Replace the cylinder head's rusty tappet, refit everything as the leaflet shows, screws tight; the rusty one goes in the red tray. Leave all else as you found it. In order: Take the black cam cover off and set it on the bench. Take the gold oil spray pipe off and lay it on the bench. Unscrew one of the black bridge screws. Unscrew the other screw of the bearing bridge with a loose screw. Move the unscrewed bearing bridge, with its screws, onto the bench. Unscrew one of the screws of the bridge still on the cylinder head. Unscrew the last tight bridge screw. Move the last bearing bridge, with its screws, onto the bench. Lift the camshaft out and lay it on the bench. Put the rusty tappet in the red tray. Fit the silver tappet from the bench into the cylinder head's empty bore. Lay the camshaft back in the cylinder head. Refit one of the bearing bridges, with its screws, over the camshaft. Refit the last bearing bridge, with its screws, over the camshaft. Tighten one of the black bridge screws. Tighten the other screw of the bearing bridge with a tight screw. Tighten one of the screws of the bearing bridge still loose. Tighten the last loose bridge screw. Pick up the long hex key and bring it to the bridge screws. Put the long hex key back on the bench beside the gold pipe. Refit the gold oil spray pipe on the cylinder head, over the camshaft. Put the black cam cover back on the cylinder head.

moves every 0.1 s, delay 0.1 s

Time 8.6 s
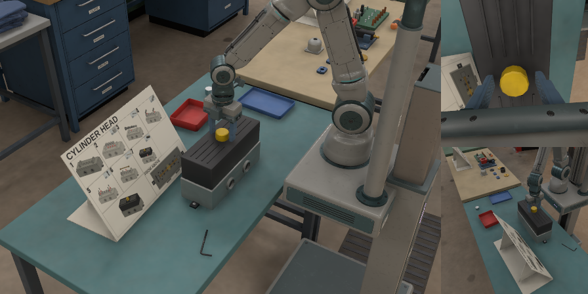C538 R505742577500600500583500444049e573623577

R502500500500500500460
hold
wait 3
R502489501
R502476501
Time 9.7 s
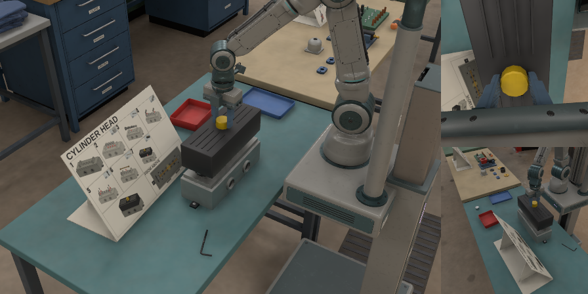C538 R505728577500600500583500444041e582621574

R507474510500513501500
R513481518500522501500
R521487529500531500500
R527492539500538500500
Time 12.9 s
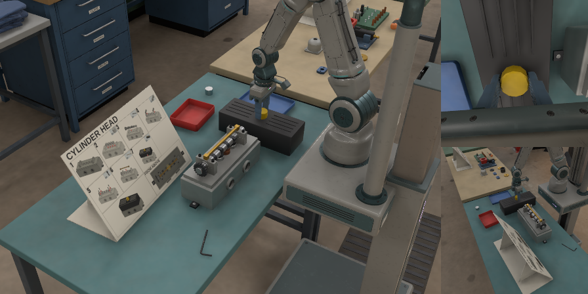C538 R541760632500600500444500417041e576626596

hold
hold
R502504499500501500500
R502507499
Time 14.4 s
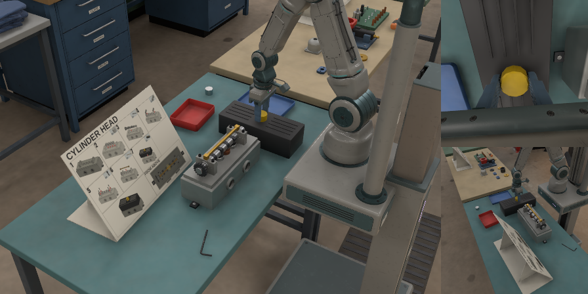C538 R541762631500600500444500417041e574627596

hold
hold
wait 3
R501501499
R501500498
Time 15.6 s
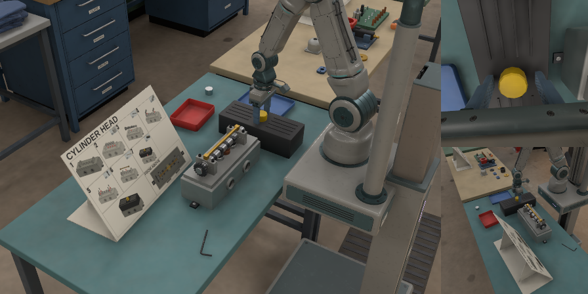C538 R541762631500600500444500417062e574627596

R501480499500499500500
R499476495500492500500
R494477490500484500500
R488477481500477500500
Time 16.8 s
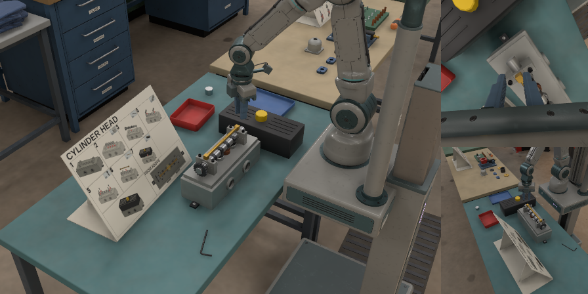C538 R519737597501600501549501413025e585620578

R482501474499474501500
R489507482500481500500
R493510489500487500500
R498508496499493501500
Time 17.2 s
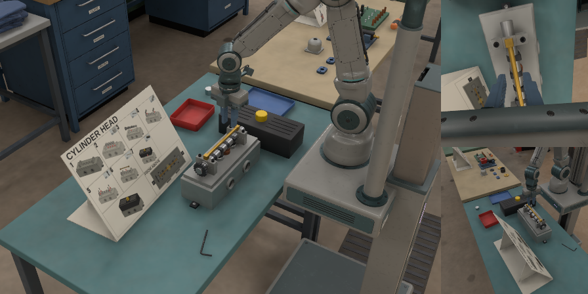C538 R510737585501600501579500439025e580621578

R501503499
hold
R502500500500500500500
R501501499
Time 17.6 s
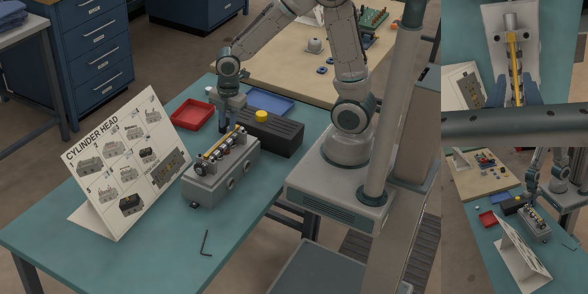C538 R509739584500600500583500444025e578622579

R498505495
R496510490
R496516491
R498519495
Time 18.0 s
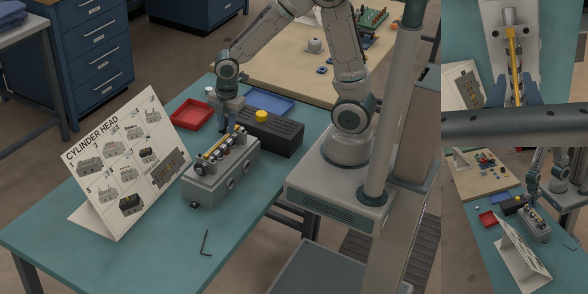C538 R508741582500600500583500444025e576623579

R500518498
R502513499
R502507500
hold
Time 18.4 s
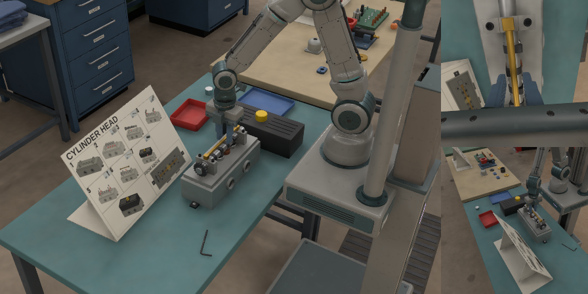C538 R507748580500600500583500444025e570625581

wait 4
R502500501
hold
R502500501
hold
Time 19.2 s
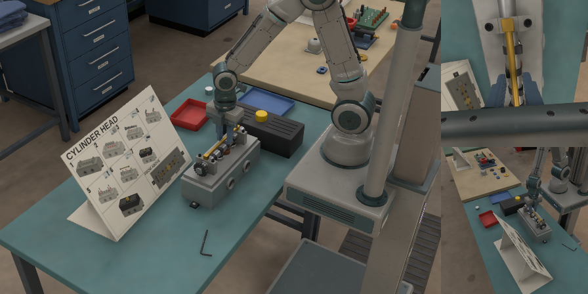C538 R507749580500600500583500444025e570625581

hold
R501500500500500500475
hold
hold
R502500501
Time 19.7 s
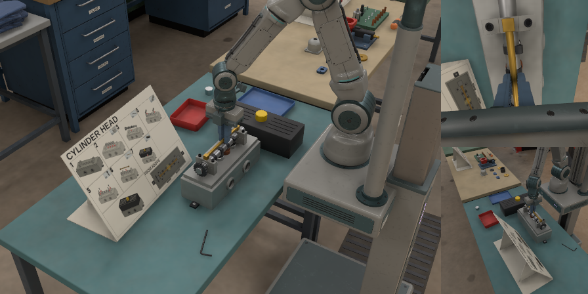C538 R507749580500600500583500444009e570625581

hold
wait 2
R502489500
R502478499
R504473495
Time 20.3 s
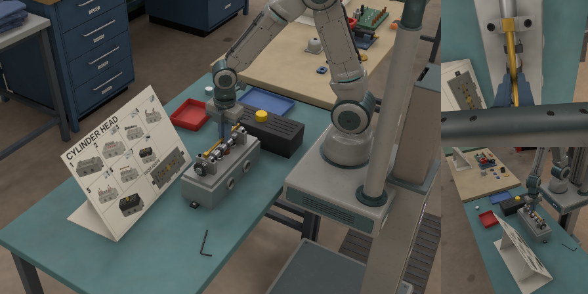C538 R507745580500600500583500444009e571624580

R506475490
R509482482
R511492475
R514503467
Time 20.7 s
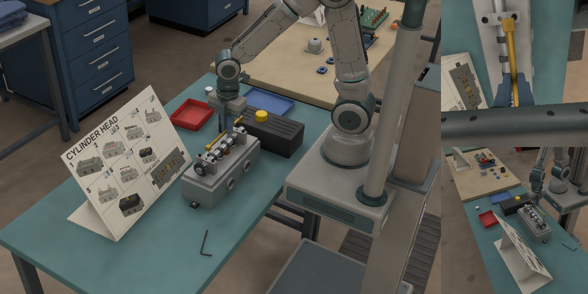C538 R509736574500600500583500444009e579621576

R516511461
R517518458
R517523457
R516527460
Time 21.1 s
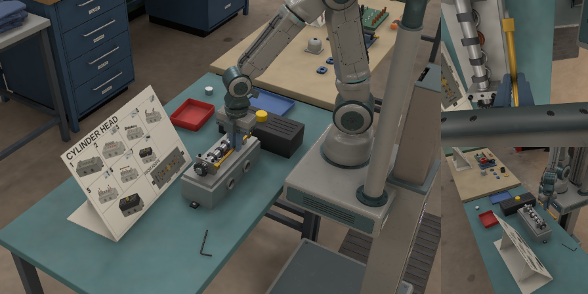C538 R515742557500600500583500444009e580621572

R515530465
R513532471
R511534475
R509538480
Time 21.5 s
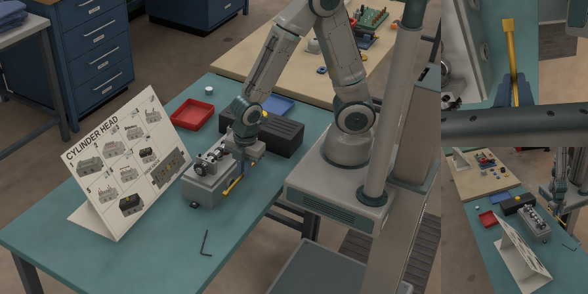C538 R520755543500600500583500444009e570624568

R507540485
R505539490
R504536494
R503528498
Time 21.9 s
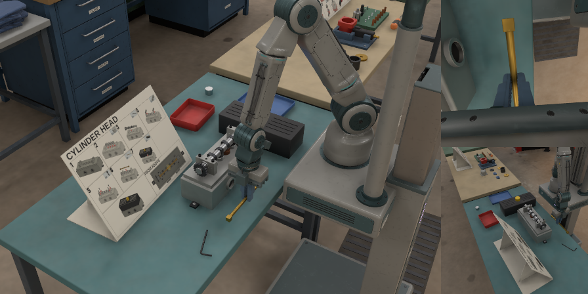C538 R523772537501600500583500444009e555632560

R502519500
R501510501
hold
R502500500
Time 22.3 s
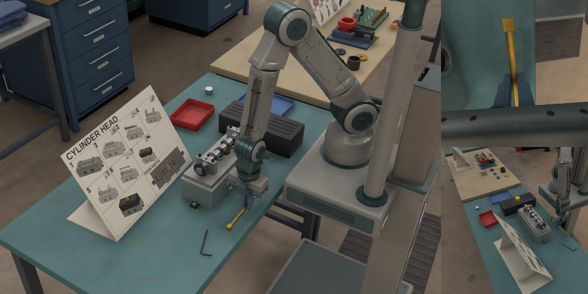C538 R523779536500600500583500444009e548637555

hold
hold
hold
R501501500
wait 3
R502505499
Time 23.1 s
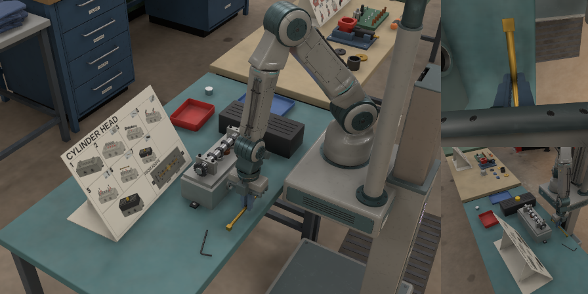C538 R523779536500600500583500444009e548637555

R502509499
R502509500
R502506501
hold
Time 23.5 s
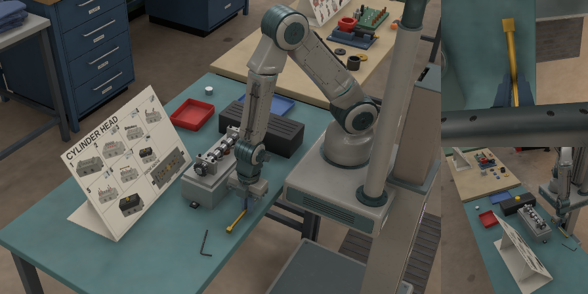C538 R523782536500600500583500444009e546639553

R502503500
hold
hold
R501501500
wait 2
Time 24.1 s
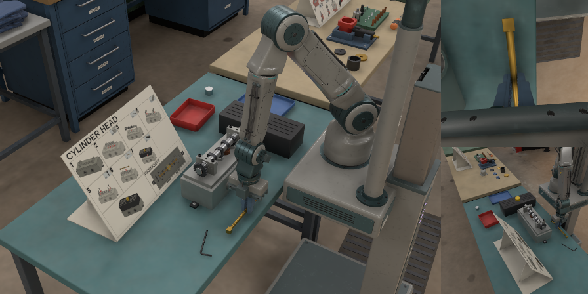C538 R523782536500600500583500444009e546639553

hold
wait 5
R502501500500500500517
R502502500
hold
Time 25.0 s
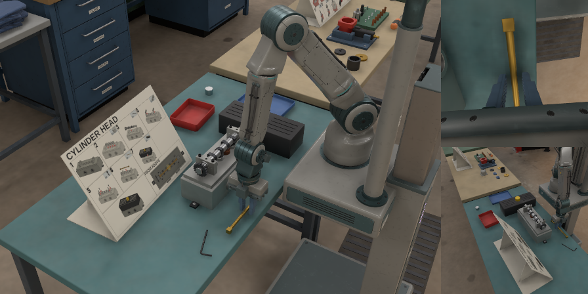C538 R523782536500600500583500444026e546639553

hold
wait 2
R502492501501505500500
R502482501501511500500
R502477504500523501500
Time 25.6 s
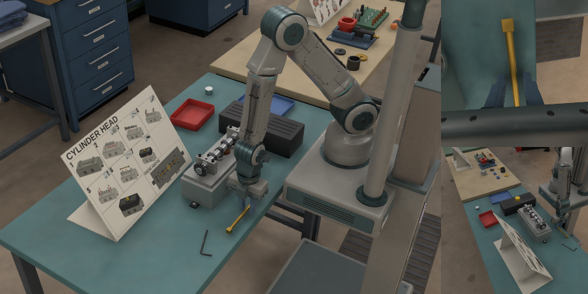C538 R523781536500600501581500442026e547639553

R501477509500535501500
R501476515500544500500
R502475520500551500500
R502476524500553500500
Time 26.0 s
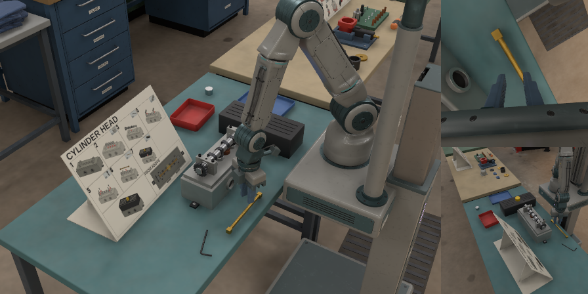C538 R523771540500600501544501410026e557631557

R501477525500554500496
R501478526500554500500
R501479527500554501500
R501481529500554501500
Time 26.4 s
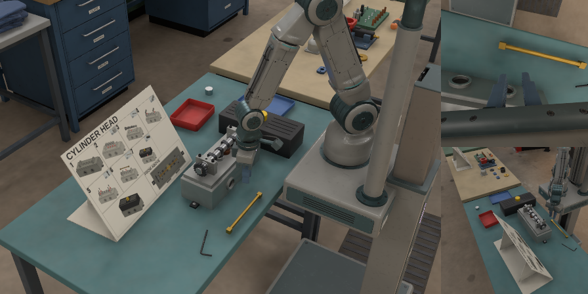C538 R523760550500600500464500407022e569625560

R501482529500554500500
R501482530500554500500
R501482530500554500500
R501483530500554500500
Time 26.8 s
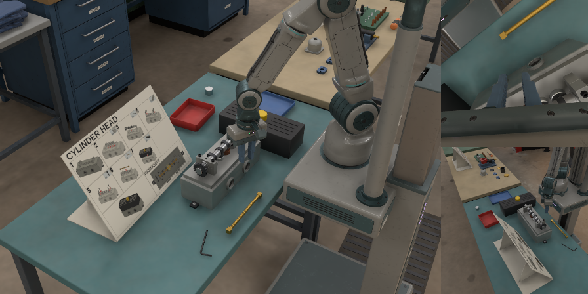C538 R523752563500600500407500464022e578622563

R501484531501554500500
R501484531501554500500
R501485531500554500500
R501488532500553500500
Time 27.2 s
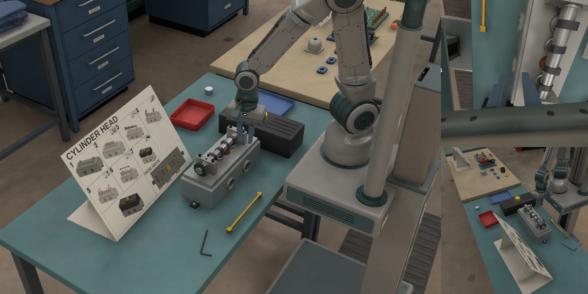C538 R523744576500600500410500544022e584620567

R502493532501550500500
R501500527501544500500
R501506521500538500500
R501510512500529500500
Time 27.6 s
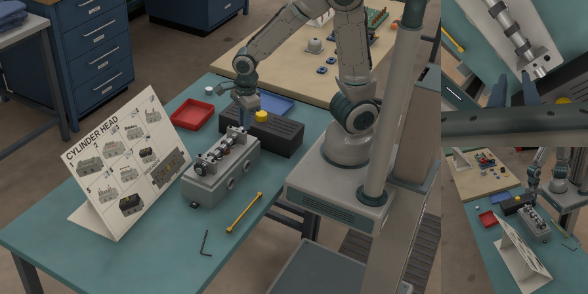C538 R523741589500600500464500593022e584620568

R502511506501520500500
R502507502501511500500
hold
R502500500500500501500
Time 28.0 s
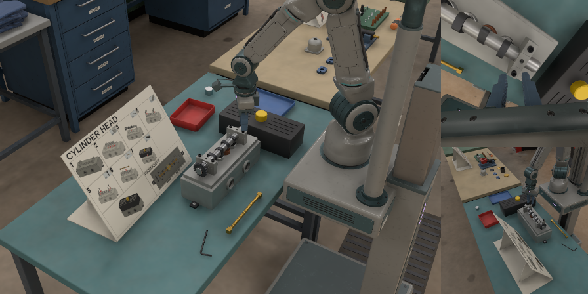C538 R522744593501600500496500600022e580621568

hold
hold
R501501500500500500493
R501503500
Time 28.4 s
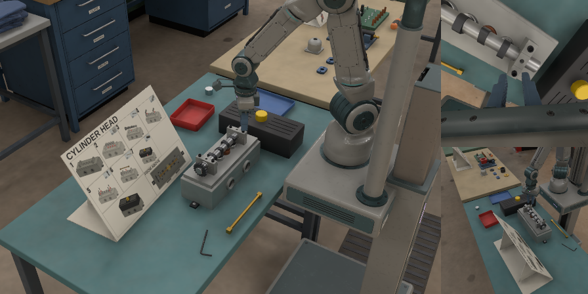C538 R523744593500600500497500600022e580621568

R501505501
R501506501
R501506500
R502506500
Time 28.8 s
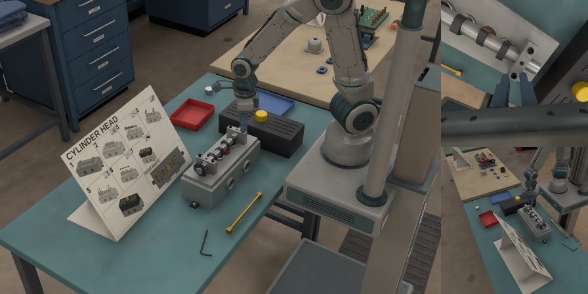C538 R522746593500600500497500600015e578622567

R502506500
R501506500
R501506500
R502506500
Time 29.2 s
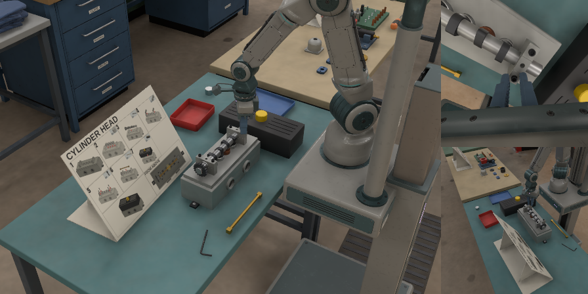C538 R522749593500600500497500600015e575622567

R502501500
hold
hold
hold
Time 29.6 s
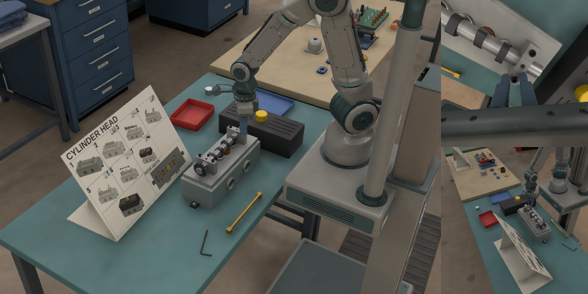C538 R522749593500600500497500600015e575622567

hold
hold
R502499500
R502498500500500500507
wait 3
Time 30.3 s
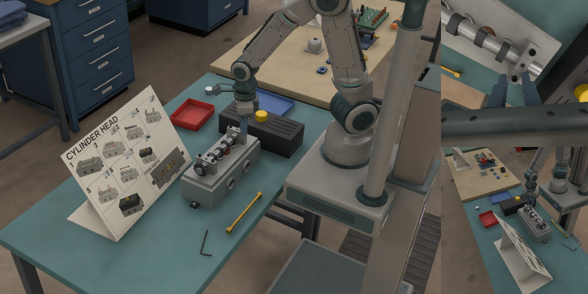C538 R522748593500600500497500600022e576622567

R501500501500475500478
R501500501500450500500
R501500501500442500500
R501500501500441500500
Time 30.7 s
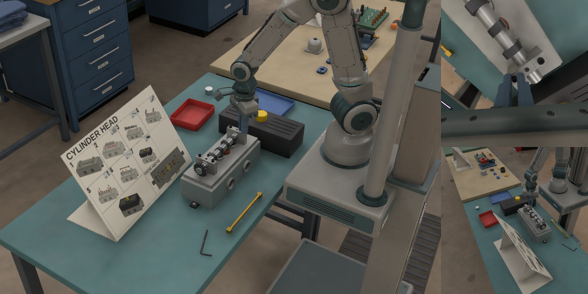C538 R522748593500600500451500587008e576622568

R501500501500441500500
R501500501500441500500
R501500502499441500500
R501500502499441500500
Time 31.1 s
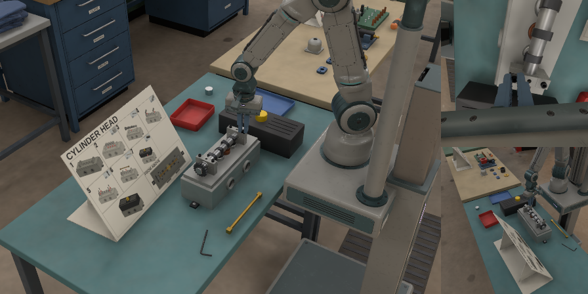C538 R522748592500600500401500516008e577622571

R501500502500442501500
R500500502500442501500
R500500502500441501500
R500500502500441501500
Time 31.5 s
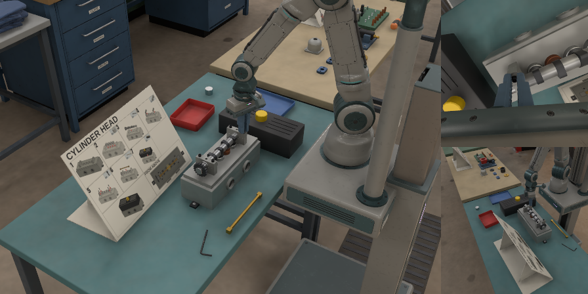C538 R522748592500600499425500434008e578622574

R500500501501441501500
R500500501501441501500
R500500501500442501500
R500500501500442501500
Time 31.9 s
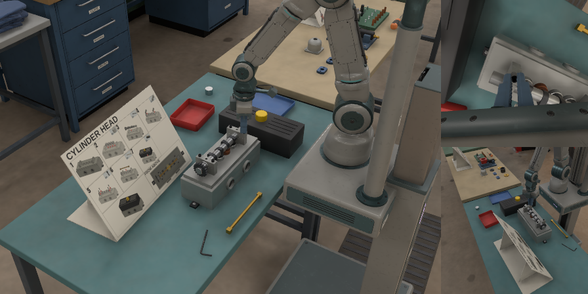C538 R522748593500600500505500400008e579622576

R500500501500441501500
R500500501500441500500
R500500501500441500500
R500500501500441501500
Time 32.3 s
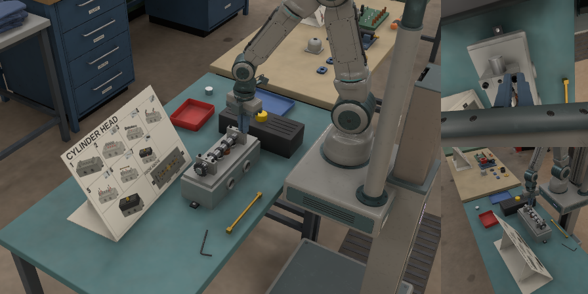C538 R522748593501600500581499441008e579622579

R500500501500441501500
R500500500500441501500
R500500500500441501500
R501500500500449501500
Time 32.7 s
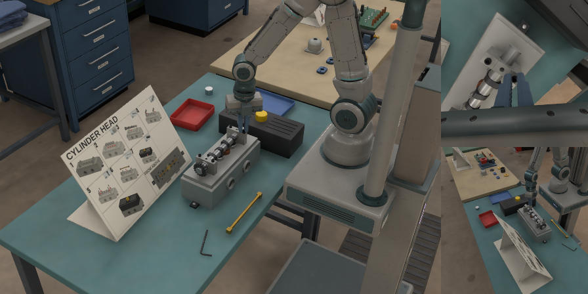C538 R522748593500600500597499526008e580622581

R501500500500491501500
R501500500500535500514
R501500500499555500500
R501500500500559501500
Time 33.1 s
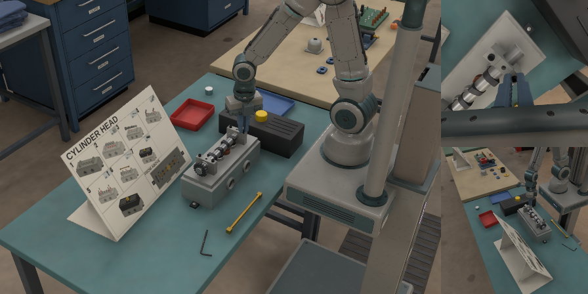C538 R522748593500600500598500520020e580622582

R502500501500559500500
R502500501500559500500
R502500501500559500500
R502500500500559500500
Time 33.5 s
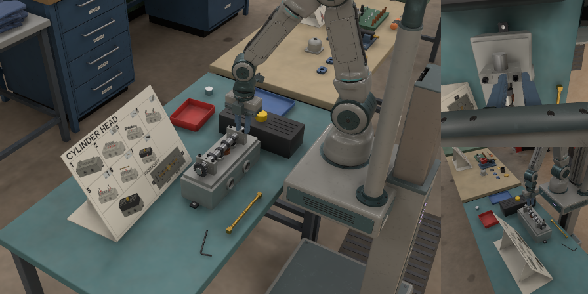C538 R522748593500600500577500436022e580622579

R502499500500559500500
R501499500500559500500
R502500500500558500500
R502501501500558500500
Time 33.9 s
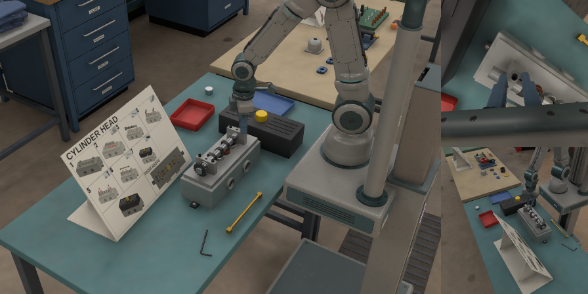C538 R522747593500600500499500400022e579621577

R502501501500559501500
R501500500500559501500
R502500500500559500500e488503492
R502500500500559500500
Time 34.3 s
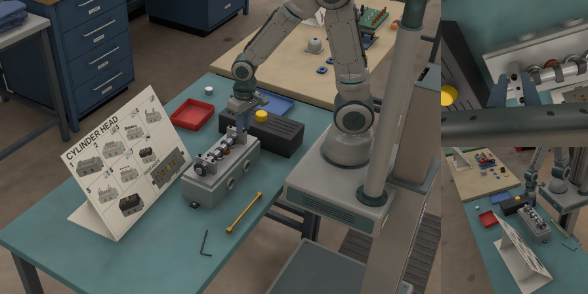C538 R522747593500600500421500438022e579621575

R501501500500558500500
R502501501500559500500
R502501501500559501500
R501500500500559501500
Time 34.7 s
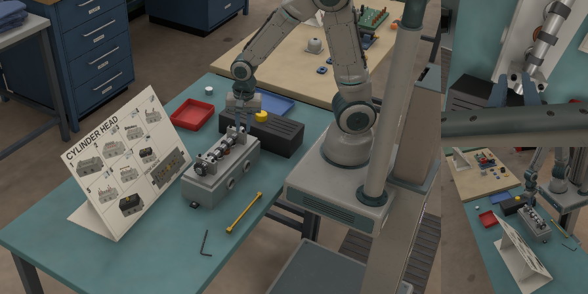C538 R522748593500600500403500523022e578622572

R502500500500559500500
R501501500500558500500
R501502500500558500500
R502502500500555500500
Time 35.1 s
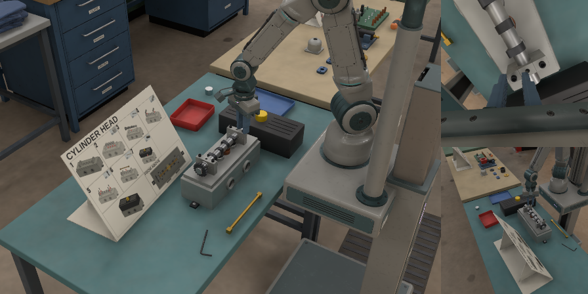C538 R522748593500600500456500590022e577622570

R502502501500534500500
R502501501500512501500
hold
hold
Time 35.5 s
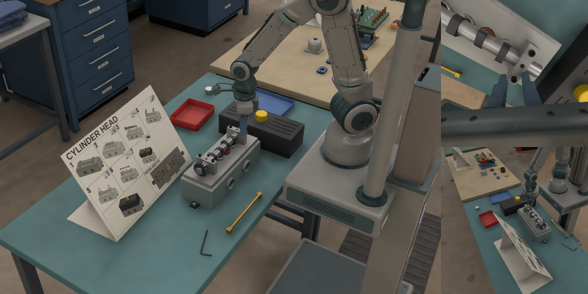C538 R522748593500600500497500600022e576622568

R501500500500475500478
R501500500500450500500
R502500500500442500500
R502500501500441500500
